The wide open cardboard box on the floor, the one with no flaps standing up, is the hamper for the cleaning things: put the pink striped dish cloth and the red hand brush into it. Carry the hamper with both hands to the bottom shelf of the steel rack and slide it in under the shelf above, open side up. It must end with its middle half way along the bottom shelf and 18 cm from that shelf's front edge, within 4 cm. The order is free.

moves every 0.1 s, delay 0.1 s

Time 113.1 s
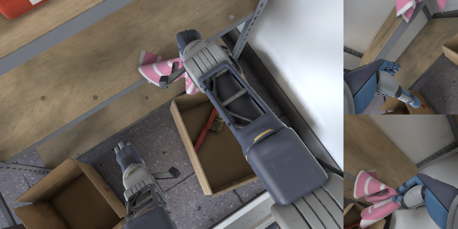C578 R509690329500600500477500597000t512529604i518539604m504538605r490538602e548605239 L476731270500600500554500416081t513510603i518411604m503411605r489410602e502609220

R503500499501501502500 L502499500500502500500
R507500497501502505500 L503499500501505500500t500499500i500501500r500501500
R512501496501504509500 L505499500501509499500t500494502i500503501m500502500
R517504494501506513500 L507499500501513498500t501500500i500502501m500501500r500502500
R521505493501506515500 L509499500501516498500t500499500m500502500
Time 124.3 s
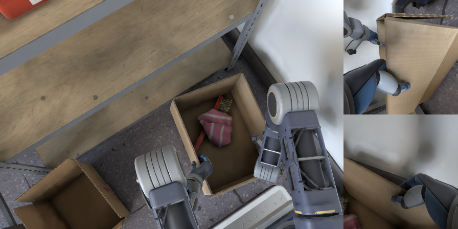C578 R590801300479585549592500539007t513528604i518546605m504548605r490548603e573691300 L526803273477581554408500462006t512475604i517457605m501456605r489456603e496687259

R500485501503500501500 L499484501504499501500r502508496
R500473501503500501500 L499472502504499501500t506463480
R498461502504500502500 L498461503504500501500
R497452504504501502500r501495498 L497453504504500501500
R496449507504500502500 L496450506504500502500
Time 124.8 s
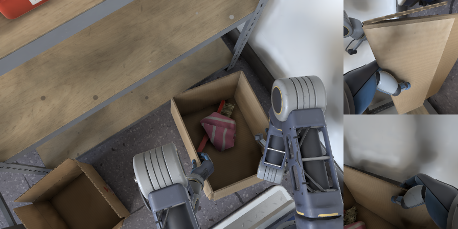C578 R590785302478581554592500539007t513527604i518546605m504547604r490548602e573677300 L525787274476577558408500462006t512475604i518457605m501456606r489456603e496672258

R494452510503500502500 L494452509
R493458512 L492458512502499500500
R493470511 L492470512
R495482508 L494482509
R497492504 L497492505501500500500
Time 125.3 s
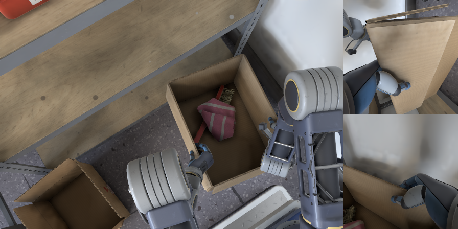C578 R586766307477580555592500539007t513527604i518546605m504547604r490548602e572654295 L521768280475576560408500461006t512475604i518457605m501456606r489456603e496651253

L499497501
hold
Lt505463480m504514492
Rm499492497r500496498
hold
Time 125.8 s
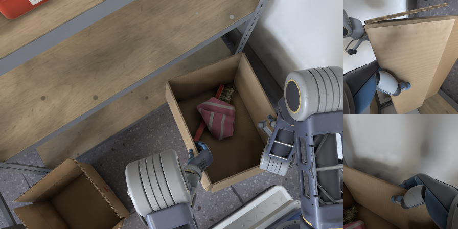C578 R586766308477580555592500539007t513528604i518546605m504547604r490548602e572654295 L521768280475576560408500461006t512475604i518457605m502457606r489456603e496651253

L500498500502500500500
hold
R500498500 L500499499
L500499499
R500498500501500501500
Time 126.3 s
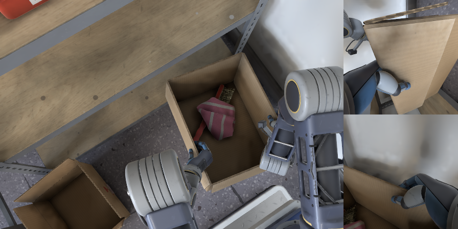C578 R586766308477580555592500539007t513528604i518546605m502548605r490548601e572654295 L521768280475576560408500462005t512475604i518457605m502457606r489456603e495651253

hold
R496497499502500502500 L495497498503499501500
R489496499504499502500 L489496497505498502500
R476496504505498502500 L478495500505498502500t504463480i498519490r501509495
R464496510504497502500 L467496503505497502500
R456497516503497502500r500497499 L460497508504496501500
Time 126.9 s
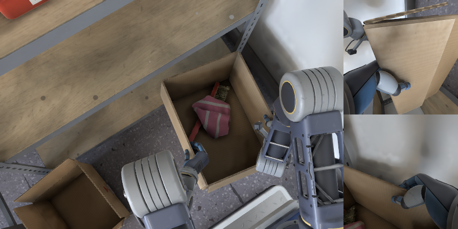C578 R578765309474577559591500541007t513528604i518546605m502548605r490548601e565654294 L514766280471572563409500459006t512475604i518457605m502457606r489456603e491651251

R453499520502496501500 L457499511503496500500
R452500521501496501500 L455500513502496500500
R452499521500497501500 L455500513501496500500i499518490r503510495
R452500520500497501500 L455500513501496500500
R451501519501497501500e479503493 L454501512501497500500
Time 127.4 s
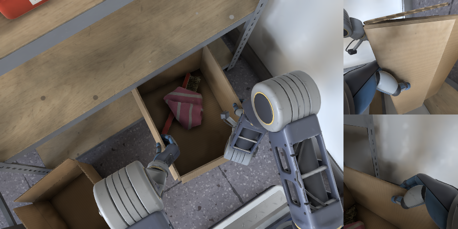C578 R552765320469575558588500547007t513528604i518546605m502548605r489549601e552652289 L490767287467571562412500453005t512475604i517457605m502457606r488456603e480651245

R451502518501497501500e481506494 L453502512502497500500
R451501518500497501500e481507494 L453502513502497500500
R451501518500498500500e480509494 L453501513501497500500
R451502518501498500500 L453501513
R454504518501498501500 L456504513502498501500
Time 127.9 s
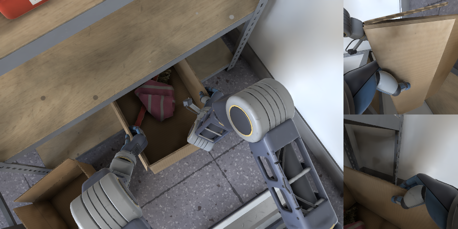C578 R524767330467576556586500551007t513528604i518546605m502548605r489549601e540657286 L464769294464571560414500448005t512475604i517457605m502457606r489456603e470655240

R459506517500498501500 L461507512502497501500
R472510513 L473511510
R485515509501499501500 L485515507
R494516506 L493515505
R497513504500500500500t505533483i498482491m501493497r500498499 L497513504500500500500t502466484i499515492m502512493r502508496
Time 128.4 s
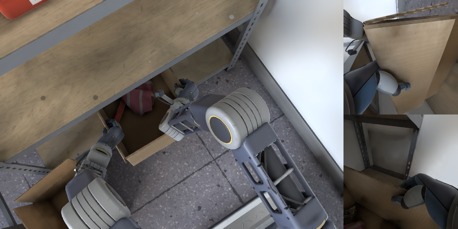C578 R508773338465575556584500554007t513528604i518546605m502548605r489549601e534667285 L449775300462571560416500446005t512475604i517457605m502457606r489457603e465666239

R500507503t502515495i499492497m501497499r500499500 L499507503t500485495i500506497m501505497r501504498
Rt500499500i500501500m500501500r500501500 L500502501t500501500i500499500m499499500r500499500
R501500500t500497500i500503500m499503500r500503500 Lt500503500i500497500m498497500r500497500
Rt500496500i500505500m499505500r500505500 Lt500504500i500496500m499496500r500495500
Rt500489499i500516499m500511499r500513501 Lt500512500i500484500m499479500r500481500
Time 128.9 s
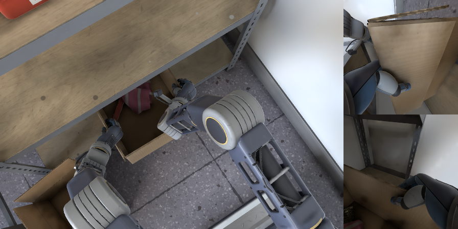C578 R507776339465576555584500553012t513524605i518548605m502550605r489551601e534670285 L448778301462571560416500446011t512478604i518455605m502454606r489454603e465668240

Rt500489499i500514499m501512500r500510501 Li500483500m501484499r500484500
Rt500494500i500510500m501509501 Lt501504500i500487500r500489499
Rt500499500 Lt501498500i500495500r501496499
Rt500502501r500501500 Lm501500500
hold
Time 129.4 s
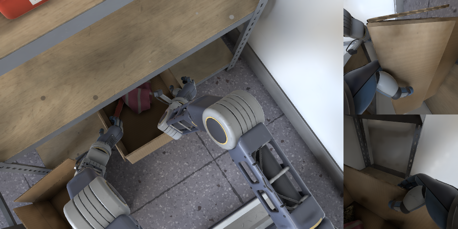C578 R507777339465576555585500553034t513515604i518562605m503562605r489561602e534670285 L448778301462571560416500446034t513485604i518438605m503438605r489438602e465668240

hold
R502493496r500501500 L502493497i500499500
R505486492t500498500i500502500m500502500r500503500 L504486494t500502500i500498500m500498500r500498500
R509477486 L506476490
R512469479t500495500i500505500m500505500r500505500 L509467485t500504500i500497500m500496500r500497500
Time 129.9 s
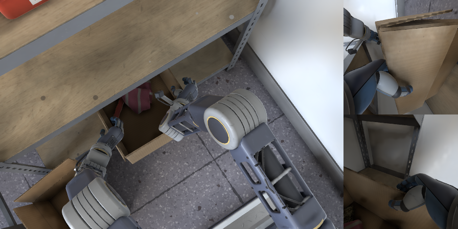C578 R509771335465575555584500553035t513516605i518563605m503563606r489564602e535663284 L449773298462571560416500446035t513484604i518437605m503437605r490436602e466662239

R512465472 L511461479
R509467466t500495500i500504500m500504500r500504500e506466490 L511461474t500504500i500495500m500496500r500496500
R499478459t500492500i500507500m500507500r500507500 L506470465m500497500
R490490454500501500500t500495500i500504500m500504500r500504500 L502480456t500505500i500495500m500495500r500495500
R484497451500502500500t500489500i499510500m500511500r500511500 L500486452
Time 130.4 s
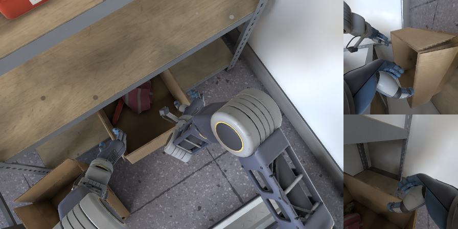C578 R511758315465575555585500553051t513508605i518571605m503571606r489572602e533649278 L453756281462571560416500446045t513489604i518431605m503432605r490431602e467643230

R484499450499502499500t500495500i499505500m500505500r500505500 L498489451t500505500i500496500m500495500r500495500
R484499450499502499500t500487500i500513500m500513500r500511500 L498491451t500504500i500496500
R485500452t500493500i500507500m500507500 L498491451t500505500i500495500m500496500r500495500
R486511457500501500500t500489498i500509499m500512499r501509500 L498491451m500496500
R488524464i500506498r501507500 L498491452t500505500i500496500m500495500r500495500
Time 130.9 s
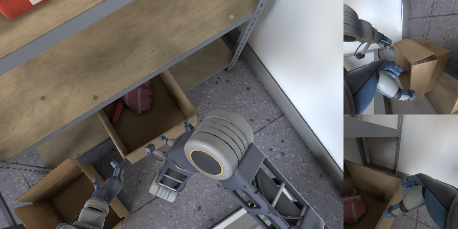C578 R502760289467576556586500551077t512494605i518584606m503584606r489584602e520652268 L452751254462571560416500446058t512496604i518425605m503425605r490425602e462636218

R493537479500501500500r500506500e480540496 L498491455i500497500
R498546493e487546503 L499492460t500503500i500497500m500497500r500497500
R498548502 L499494470
R495543508 L499496482
R490526516i500503499 L500498491
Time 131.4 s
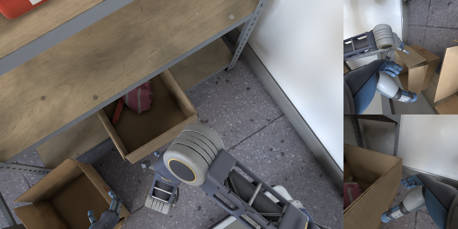C578 R499783285468576556587500550081t512490603i518586605m503590605r489590602e512675267 L451747236462571560416500446065t512499604i518422605m503421605r490421602e458633208

R486510523
R484502527
R483500528
R482498528
R482498528
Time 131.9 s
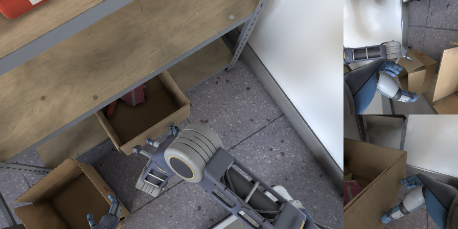C578 R490786299468576556587500550081t511489603i517588604m503590605r489590602e514678269 L452748235462571560416500446066t512500604i518422605m503421605r490421602e458633208

R483499527t502501501
R483499527
R483499527t503501500
R484499526
R487498521
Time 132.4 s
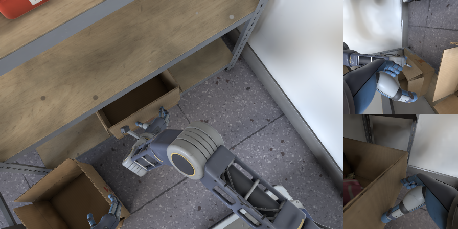C578 R481786314468576556587500550081t512490603i517589604m503590605r489590602e515683271 L452747235462571560416500446066t512500604i518422605m503421605r490421602e458633208

R491498514
R495499507
Rt502501500
R500499500t502502501
Rt502503501
Rt502504501
Rt502504501i501501500
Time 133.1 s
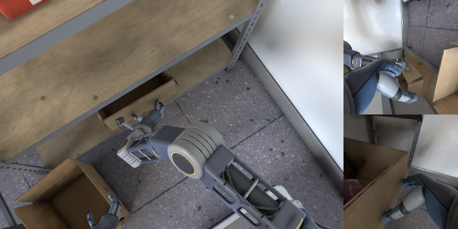C578 R478786318468576556587500550081t513491603i517589604m503590605r489590602e515684271 L452747235462571560416500446066t512500604i518422605m503421605r490421602e458633208

Rt502504501
R501498499t501503500
R503497496t501502500
R507495489
R512492481t499496500e501487501
R517490474e502482501
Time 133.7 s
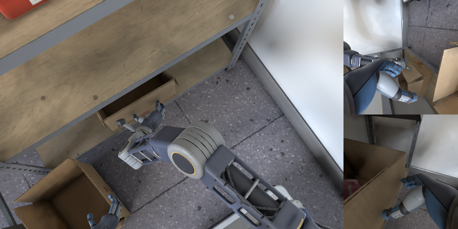C578 R480784315468576556587500550081t514494603i518589604m503590605r489590602e515681271 L452747235462571560416500446066t512500604i518422605m503421605r490421602e458633208

R520488469t499497500e501480499
R521488467
R519487470
R516490476
R511493483
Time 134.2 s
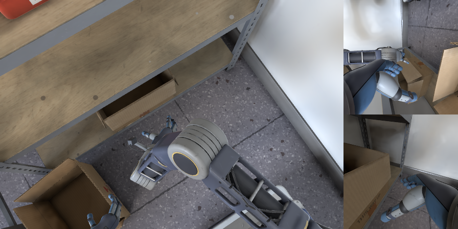C578 R491778299468576556587500550081t513490603i518589604m503590605r489590602e515671270 L452747235462571560416500446066t512500604i518422605m503421605r490421602e458633208

R506496490
R503498496
hold
hold
hold
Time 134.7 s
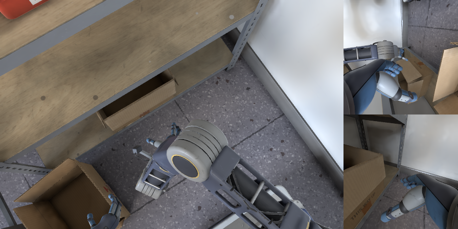C578 R493777295468576556587500550081t513490603i518589604m503590605r489590602e515670269 L452747235462571560416500446066t512500604i518422605m503421605r490421602e458633208

R500499500
hold
hold
hold
hold
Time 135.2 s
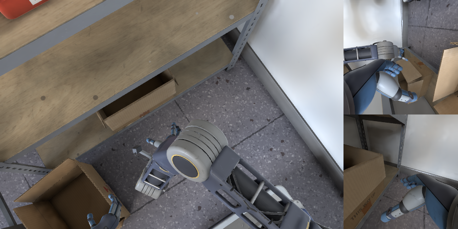C578 R493777295468576556587500550081t513490603i518589604m503590605r489590602e515670269 L452747235462571560416500446066t512500604i518422605m503421605r490421602e458633208

hold
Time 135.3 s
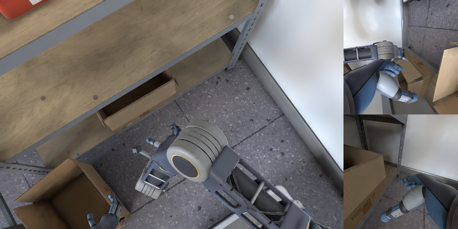C578 R493777295468576556587500550081t513490603i518589604m503590605r489590602e515670269 L452747235462571560416500446066t512500604i518422605m503421605r490421602e458633208

hold
hold
hold
hold
hold
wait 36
done
